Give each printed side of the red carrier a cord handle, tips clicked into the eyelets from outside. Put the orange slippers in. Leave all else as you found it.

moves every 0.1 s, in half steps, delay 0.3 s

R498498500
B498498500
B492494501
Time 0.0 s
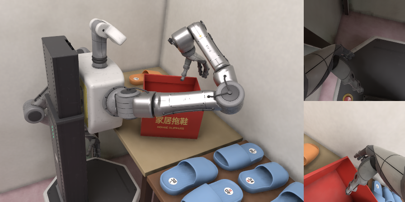C533 R564650541500600500588500548104t509490633i525612635m507613635r489613631e584627458 L437820568503569428461434435104t509510633i525388635m506387635r489387631e365723544

B484488503
B475482505
B468476506
L498498498 B462471507
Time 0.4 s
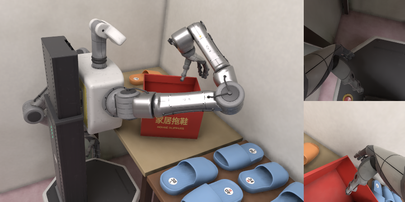C533 R563651540499600500588501548104t509490633i525612635m507613635r489613631e583627457 L437821566503569428461434436104t509510633i525388635m506387635r489387631e364723542

B456467508
B451464508
B448461509
B447460509
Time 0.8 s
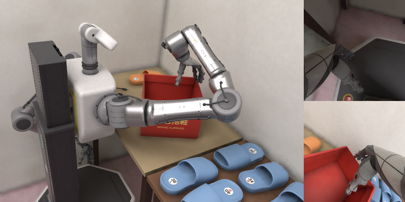C533 R554650524500600500587500550104t509490633i525612635m507613635r489613631e577627444 L428820548505569428462434435104t509510633i525388635m506387635r489387631e357723526

B445459510
B446460510
B448461509
B451463508
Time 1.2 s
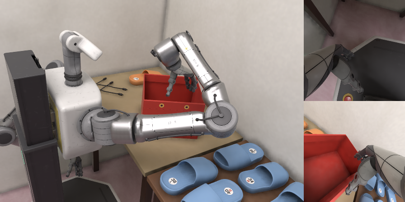C533 R543650501500600500585500552104t509490633i525612635m507613635r489613631e568627423 L415820522507569428464434434104t509510633i525388635m506387635r489387631e345723498

B455466508
B460471507
B467476506
B475481505
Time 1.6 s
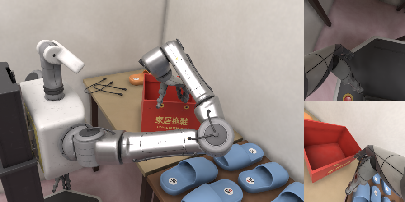C533 R532650479500600500584500555104t509490633i525612635m507613635r489613631e559628401 L404820496509569428466434433104t509510633i525388635m506387635r489387631e334723470

B482486503
B490493501
hold
hold
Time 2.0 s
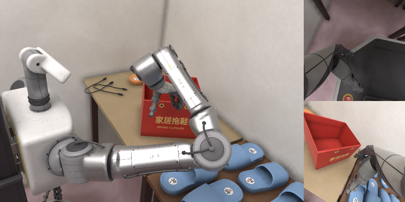C533 R525650465500600500583500556104t509490633i525612635m507613635r489613631e553628386 L397820480510569429467435432104t509510633i525388635m506387635r489387631e328723451

hold
hold
hold
hold
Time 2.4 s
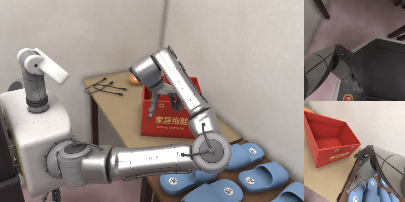C533 R525651464500600500583500556104t509490633i525612635m507613635r489613631e552628384 L397820479510569428467434432104t509510633i525388635m506387635r489387631e327723448

hold
R498498500
R498494500 L500494500
R498486500e500488500 L500488500e500488500
R498478500e500478500 L498480500e502478500
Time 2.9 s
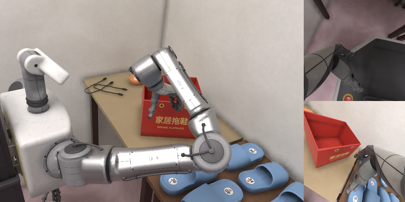C533 R525650464500600500583500556104t509490633i525612635m507613635r489613631e552628384 L397820479510569428467434432104t509510633i525388635m506387635r489387631e327723448

R498470500e500470500 L498470500e502468500
R498462500e500464500 L500462500e500462500
R498454500e500458500 L500456500e500458500
R496448499e498454500 L500450500e498454500
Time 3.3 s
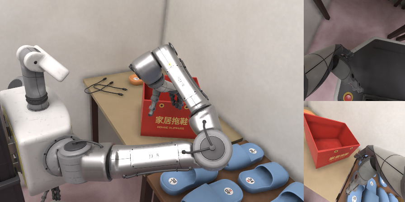C533 R525647464500600500583500556104t509490633i525612635m507613635r489613631e552625384 L396817479510569428467434432104t509510633i525388635m506387635r489387631e327720448

R496446499e498452502 L498448500e496454499
R498452500e500458500 L498454500e498458500
R498458500e500462500 L500458500e500460500
R498460498e500460500 L500458500e500460500
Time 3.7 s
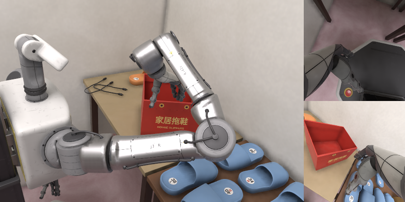C533 R525637464500600500583500556104t509490633i525612635m507613635r489613631e552616384 L397807479510569428467434432104t509510633i525388635m506387635r489387631e326712448

R498460498e500460498 L500460500e502460500
R498458500e500460500 L500460500e502460500
R498456500e500458500 L500458500e500458500
R498458500e500458500 L498458500e500458502
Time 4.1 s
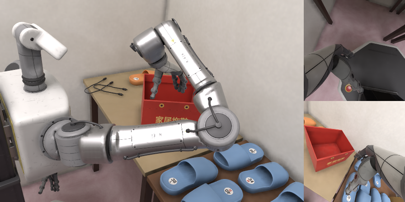C533 R525628464500600500583500556104t509490633i525612635m507613635r489613631e552607384 L397797479510569428467434432104t509510633i525388635m506387635r489387631e326702448

R496456499e500458500 L498456500e500458500
R496456499e500460500 L500458500e500460500
R498458500e500462500 L500460500e500460500
R498460500e500462500 L498462500e500460502
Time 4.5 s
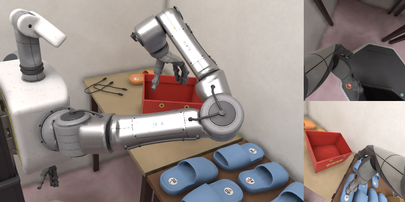C533 R525619464500600500583500556104t509490633i525612635m507613635r489613631e552598384 L397789479510569428467434432104t509510633i525388635m506387635r489387631e326693448

R498458500e500460500 L498458500e500458500
R498458500e500458500 L500458500e500460500
R498458500e500458500 L500458500e500460500
R496460499e500460500 L498460500e500460500
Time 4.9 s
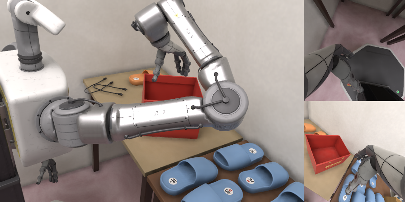C533 R525610464500600500583500556104t509490633i525612635m507613635r489613631e552589384 L397780479510569428467434432104t509510633i525388635m506387635r489387631e326685448

R496458499e500460500 L498460500e500460500
R498458500e500462500 L500460500e500460500
R498458500e500460500 L500460500e500460500
R498460500e500462500 L498462500e500460500
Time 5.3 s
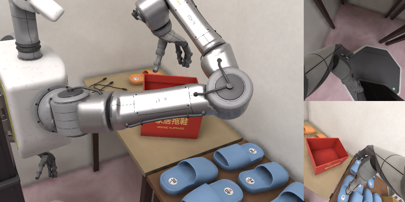C533 R525601464500600500583500556104t509490633i525612635m507613635r489613631e552580384 L397771479510569428467434432104t509510633i525388635m506387635r489387631e326676448

R498458498e500462500 L498460500e500460500
R496460497e500462500 L498460500e500460500
R496458499e500458500 L498458500e500460500
R498458500e500458500 L500458500e500460500
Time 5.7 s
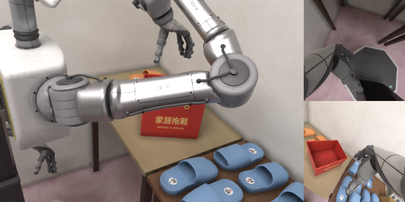C533 R525592464500600500583500556104t509490633i525612635m507613635r489613631e552571384 L397762479510569428467434432104t509510633i525388635m506387635r489387631e326667448

R498460500e500462500 L500462500e502460500
R498466500e502464498 L500468500e504462503
R498476500e502472498 L498476500e504470503
R498484500e500482500 L498484498e502482500
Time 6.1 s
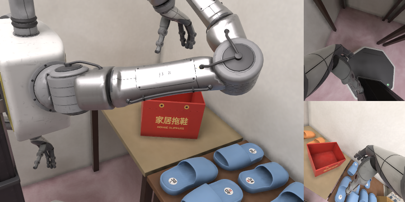C533 R525584464500600500583500556104t509490633i525612635m507613635r489613631e552562384 L397753479510569428467434432104t509510633i525388635m506387635r489387631e326658448

hold
hold
L498498500
R496496499
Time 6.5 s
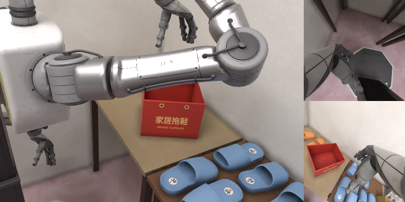C533 R525579464500600500583500556104t509490633i525612635m507613635r489613631e552556384 L397749479510569428467434432104t509510633i525388635m506387635r489387631e327652448

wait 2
Li499500500m500507500r500502500
Li496500500m499528494r499521500
Li493500500m499553474r499555485
Li493500500m500554451r500562458
Lm501531459r501541445
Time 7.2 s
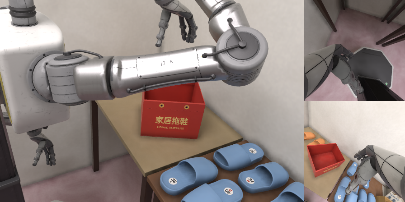C533 R525579464500600500583500556104t509490633i525612635m507613635r489613631e552556384 L397749479510569428467434432104t509510633i525388635m506389635r489387631e327652448

Lr502514459
Lm501502492
Lm500501494r501500494
hold
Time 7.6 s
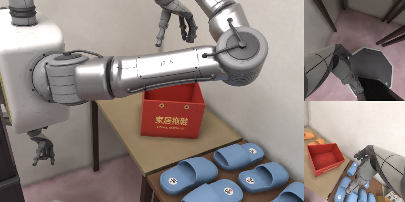C533 R525579464500600500583500556104t509490633i525612635m507613635r489613631e552556384 L397749479510569428467434432074t509510633i517388634m506451590r488455590e327652448

hold
hold
hold
hold
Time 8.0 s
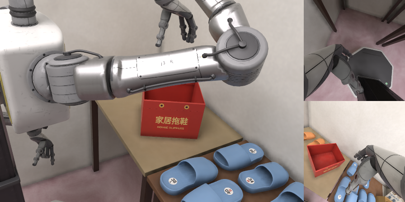C533 R525579464500600500583500556104t509490633i525612635m507613635r489613631e552556384 L397749479510569428467434432073t509510633i516388634m507453581r490457571e327652448

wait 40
R504524511500520500500t500501500i500499500m500499500r500499500e496484512 L493486554507484497500t501497501i500505502e476494533
R511550522500542500500t501504501i500496501m500495500r500496500e494468525 L488474608513468494500t501494501i500509502e471494540
R509560530500550498500t501507500i500493500m500492500r500492500e492464539 L487470630513460492500t502491501i500512501
R510560528500550498500t501509500i500491500m500490500r500490500e490466547 L487470630515460492500t502490500i500511500
R512560524500550500500t502510500i500490500m500490500r500490500e490468551 L487468626517460495500t502491499i500509498e501508516
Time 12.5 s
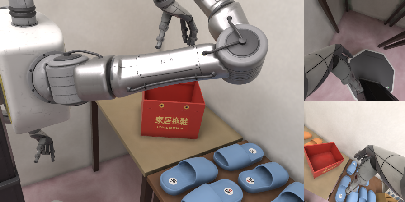C533 R526583465499600500588501547104t509491633i525611635m507612635r489612631e552555385 L396747487516571432472437427071t509509633i516390635m506453580r490457571e325651450

R514558523500550500500t502510500i500490500m500490500r500490500e489472557 L488466622517460497500t502491498i500509495e498510524
R514558525500548498500t502510500i500490500m500490500r500490500e488476563 L489464616517460497500t502491495i500509492e512516512
R512560524500548498500t502510500i500490500m500489500r500489500e485480564 L490460608518458499500t502490492i499509490e517518507
R512560524500550498500t502511500i500490500m500489500r500489500e483482566 L491448606524458502500t502490490i500509493e513514506
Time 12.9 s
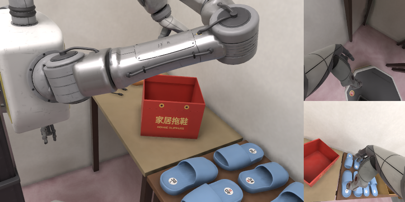C533 R529597471499600500599501511080t511503634i525599636m506599635r489600631e550548394 L395741515538577448493446416050t511495634i517406635m506453580r490457571e323652456

R512560524500550498500t502511500i500489500m500489500r500489500e481486566 L490436608532460505500t502491493i501509496e515516505
R512558524500550500500t502510501i500489500m500490500r500490500e481490566 L493422602539460508500t502491497i501509499e518516503
R514558523500550500500t501509501i500495500m500495500r500495500e479496565 L501410593543458511500t501493499i500505500e519518507
R514560523502548500500t500502500i500495500m500495500r500495500e479500565 L516406586544458513500t501495500i500503500e526530525
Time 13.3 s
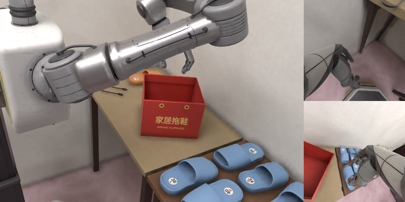C533 R532610477500600500596500474053t513516634i525586636m506585635r489586631e547543408 L393731540550583473519460411030t514482624i516419624m506453580r490457571e325655459

R514560523502548498500t500503500e477504563 L535408585540460515500t500496500e547550544
R514560525500550498500t500503499m500499499e481516564 L551418581525466518500t499504500i501504499e572570577
R514558525500548500500t501510498i500495499m500498499e491538555 L565430576505474521500t500501500i500501500e593576611
R516560525502548500500t500501500i500499500m500499500e498554546 L577438572490480523500t500498500i500501500e613572640
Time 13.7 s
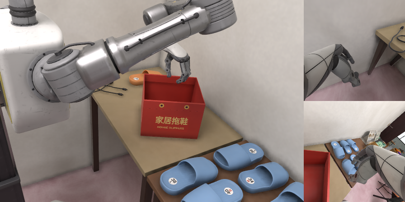C533 R535624483500600500580500440036t514524634i525576636m506577635r489577631e542542423 L394713562544589514548490413018t516474622i517426624m506453580r490457571e328659463

R516560523502548500500i500501500 L588440569484484524500t501492499i501504499m500500498r500500499e632560658
R515560521500550500500 L596442571482484523500t501489498i501509497m500500496r500500497e649540663
R513560522500550500500 L602444572480484523500t500499500i500499500m500500501r500500501e665518657
R513560522502548498500 L600450569478484523500t499504501i499495502e689504622
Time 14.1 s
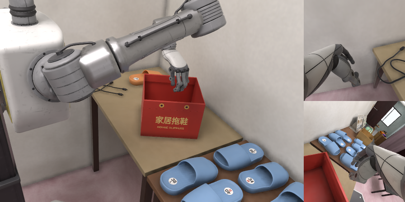C533 R539637489500600500552500415028t515529634i525573635m506575635r489576631e540549435 L408698579527594522564500423017t516474622i518427623m506453580r490457571e346674485

R513556520502544498500 L592458566478484521500t499505501e719494573
R509534510502528500500 L586470559481484519500e711478545
L580486554483486517500e672462541
L568510554490488511500e613458541
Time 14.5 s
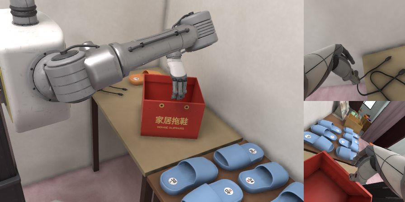C533 R542650495500600499518499402031t515527634i525575635m506575635r489576631e539564443 L427688595510599510573500432014t516471622i518428624m506453580r490457571e381679515

L552534553497488504500
L535550548502488500500
L522554536502490500500
L513542520
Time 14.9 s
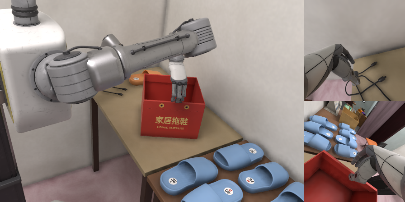C533 R543653496500600500509500400031t515527634i525575635m506575635r489576631e539569445 L443688607500600499580499440016t516472622i518427624m506453580r490457572e416673524

L507522509502498498500
L502508502
L500502498502500500500
hold
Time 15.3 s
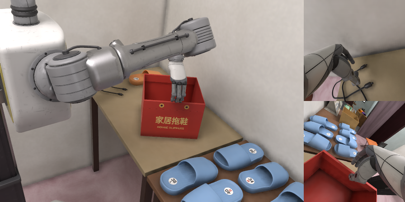C533 R543653496500600500510500400031t515527634i525575635m506575635r489576631e539569445 L447698615500600499584500445016t516472622i518427624m506453580r490457572e422668529

hold
hold
hold
R499498496 L499494496
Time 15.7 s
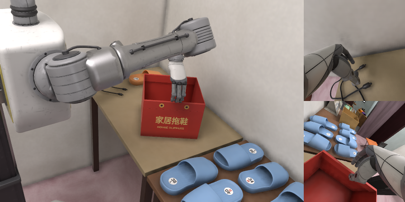C533 R543653496500600500510500400031t515527634i525575635m506575635r489576631e539569445 L447699615500600500584500445016t516472622i518427624m506453580r490457572e422668529

R499496494
L499494496
L499496496
hold
hold
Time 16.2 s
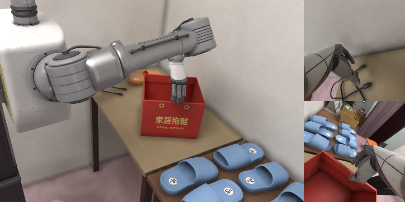C533 R543653495500600500510500400031t515527634i525575635m506575635r489576631e539569445 L447699615500600500584500445016t516472622i518427624m506453580r490457572e422669529

L498520514
L498540526t500498500i500502500
L499542520i500503499
L499534508t500492498i501508497m500500498r500500498
L498522500502502498500t500498500i500503500m500499500r499500500
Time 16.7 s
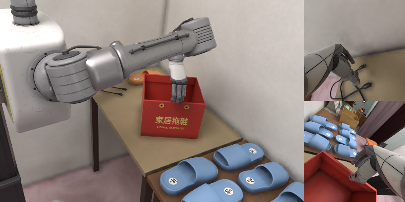C533 R543653495500600500510500400031t515527634i525575635m506575635r489576631e539569445 L447701616500600500584500445016t516472622i518427624m506453580r490457572e422668529

L499510496t500496501i500504501m500500501
L501502496t500497501i500503501m500500501r500500501
Lt501496500i501505500
Lt501495500i501505500
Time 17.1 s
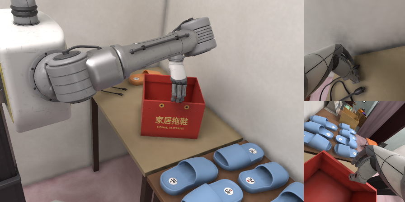C533 R543653495500600500510500400031t515527634i525575635m506575635r489576631e539569445 L447709619500600500583500445008t517467621i518432622m507453579r489457571e422668530

Lt501495500i501505500
L498498498t500498500i500502500
Lt501492497i501508496m500500499r500500498
L498500498t502483492i503516490m500500497r500500497
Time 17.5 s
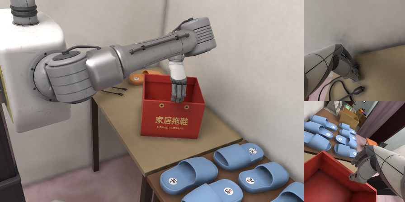C533 R543653495500600500510500400031t515527634i525575635m506575635r489576631e539569445 L447709619500600500583500445002t517463622i519436624m507453580r489457572e422668530

Lt502477489i504522487m500500496r500500497
R499502496 L500492498t502478490i504521488r500500497
R501520496 L501470494t502478491m500500497r500500497
R503540494t500502500i500498500m500499500r500498500 L503444492t502478491m500500497r500500497
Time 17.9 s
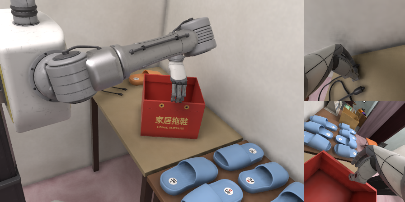C533 R543653495500600500510500400031t515527634i525575635m506575635r489576631e539569445 L447710619500600500583500445000t518461622i520438623m507453579r489457570e421668530

R503544494t501505500i500495500m500496500r500495500 L505432493t502478490m500500497r500500497
R501538496i500495500m500496500r500495500 L505428493500502502500t502479490m500500497r500499497
R498526498t501504500i500495500m500495500r500495500 L505422493500504502500t502479490m500500497r500499497
R496516497t501504500i500495500m500495500r500495500 L505418495500506500500t502479490m500500497
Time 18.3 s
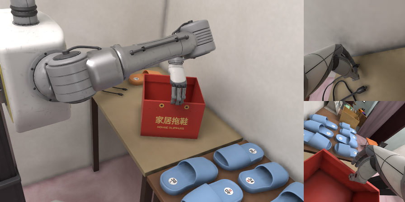C533 R543658495500600500510500400031t515527634i525574635m506575635r489575631e539572445 L447704618500600500583500445000t518460622i519438623m507453574r489457566e422668530

R499506496t501504500i500495500m500495500r500495500 L503416494498506500500t502479491m500499497r500499498e528480513
Rt501504500i500495500m500495500r500495500 L503416492t502479491
Rt501504500i500495500m500495500r500495500 L504416490500504502500t502479491m500499499r500499499
Rt501504500i500494500m500495500r500495500 L501416492500504502500t502479490m500499499r500498499e538476512
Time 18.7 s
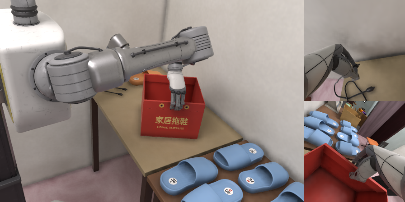C533 R543664495500600500510500400019t516533634i525568636m506568635r489568631e539576446 L449688617500600501582500442000t518460621i519438623m507453570r489456562e424666532

R498498498500502498500t501504500i500494500m500495500r500495500 L497420491500504500500t502479490e555472499
R500498498500500498500t500499500i500499499m500495500r500495500 L498422488500504500500t502479490e560470496
R511498496500488500500t500501500i500498499m500499500r500495500 L498424486500504502500t502479490e555468497
R526498492500474500500t501508498i499494498m500500499r500495500 L494426487500504502500t502479491e553466499
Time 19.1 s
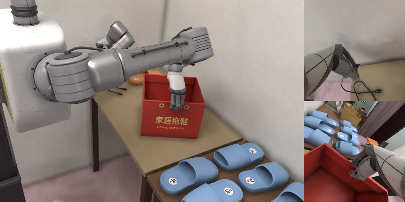C533 R543665495500600500510500400008t516538634i525562636m506562635r489562632e539576446 L449670616500600500580500440000t518460622i519438623m507452568r489454561e430662535

R542498493500460500500t502516495i498491497m500499498 L492426487500504502500t502479491e551464500
R554498495500448500500t502520493i498489496m500496498r500497499 L490426484500504502500t502479490e546462502
R557498499502442500500t502519494i498488496r500497499 L491426482500504500500t502479490e544460503
R554498503502442498500t502518494 L491428482500506500500t502479490e542460503
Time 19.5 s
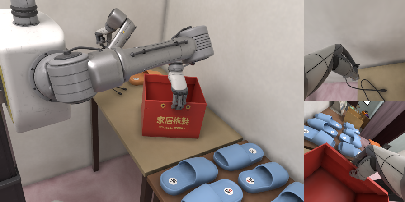C533 R546664495500600500518500402006t516537635i525561636m506560635r489556632e539575446 L448654614500600500578500437000t518460621i519438623m507451568r489453560e442656534

R551498508500442498500t502517494i498487495 L490432484t501479490e539460507
R547498512500444500500t502518494r500499499 L492440489500502502500t501479490e533462508
R537498512500454500500t502518494 L493460491500502502500t501479490e521474506
R525498510500466498500t502518494 L497476493t501479491e512486502
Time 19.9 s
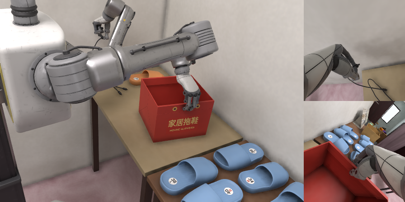C533 R558664495500600500556500417004t517539634i525561636m507558634r489554632e541570443 L446639611501600500575499434000t518460621i519438623m507451568r489453560e451648534

R511498506502480498500t502518494r500497499 L497488495t501479491
Rt502518494r500498499 Lt501479490
Rt502518494 Lt501479490
Rt502518494 Lt501479490
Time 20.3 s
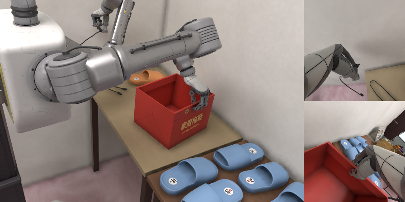C533 R566664498500600499580500440004t517539635i526561636m507558634r489555631e542568441 L445630609500600500574500433000t518460621i519438623m507451568r489453560e456642535

Rt502518494 Lt501479490
Rt502518494 Lt501479490
Rt502518494 Lt501479490
Rt502518494 Lt501479490
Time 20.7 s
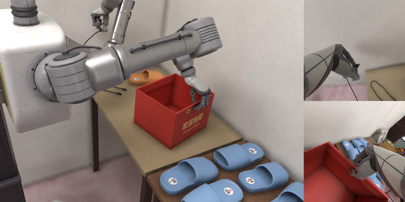C533 R567664498500600500582500443004t517539635i526561636m507558634r489554631e542567440 L445629609500600500574500433000t518460621i519438623m507451568r489453560e456642535

Rt502518494 Lt501479490
Rt502518494 Lt501479490
Rt502518494 Lt501479490
Rt502518494 Lt501479490
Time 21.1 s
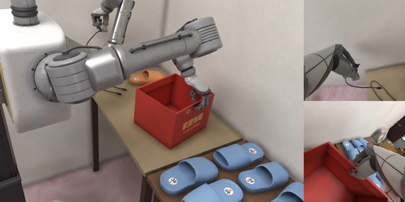C533 R567664498500600500582500443004t517539635i526561636m507558634r489554631e542567440 L445629609500600500574500433000t518460621i519438623m507451568r489453560e456642535

Rt502518494 Lt501479490
Rt502518494 Lt501479490
Rt502518494 Lt501479490
Rt502518494 Lt501479490
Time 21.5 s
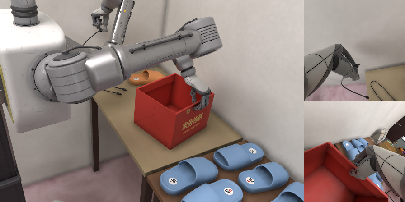C533 R567664498500600500582500443004t517539635i526561636m507558634r489554631e542567440 L445629609500600500574500433000t518460621i519438623m507451568r489453560e456642535

Rt502518494 Lt501479490
Rt502518494 Lt501479490
Rt502518494 Lt501479490
Rt502518494 Lt501479490
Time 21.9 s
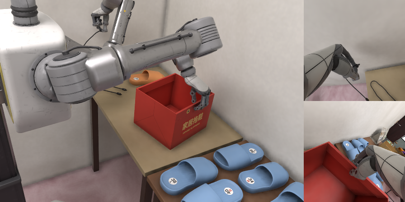C533 R567664498500600500582500443004t517539635i526561636m507558634r489555631e542567440 L445629609500600500574500433000t518460621i519438623m507451568r489453560e456642535

Rt502518494 Lt501479490
Rt502518494 Lt501479490
Rt502518494 Lt501479490
Rt502518494 Lt501479490
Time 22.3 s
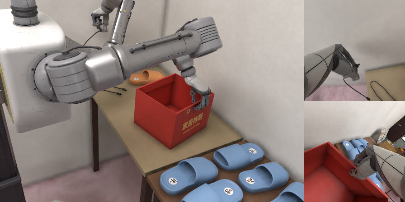C533 R567664498500600500582500443004t517539635i526561636m507558634r489555631e542567440 L445629609500600500574500433000t518460621i519438623m507451568r489453560e456642535

Rt502518494 Lt501479490
Rt502518493 Lt501479490
Rt502518493 Lt501479490
Rt502518494 Lt501479490
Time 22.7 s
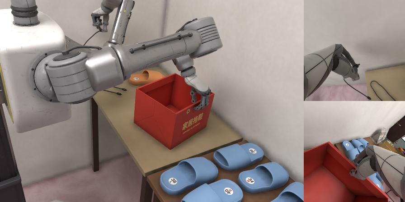C533 R567664498500600500582500443004t517539635i526561636m507558634r489555631e542567440 L445629609500600500574500433000t518460621i519438623m507451568r489453560e456642535

Rt502518494 Lt501479490
Rt502518494 Lt501479490
Rt502518494 Lt501479490
Rt502518494 Lt500479490i504521487
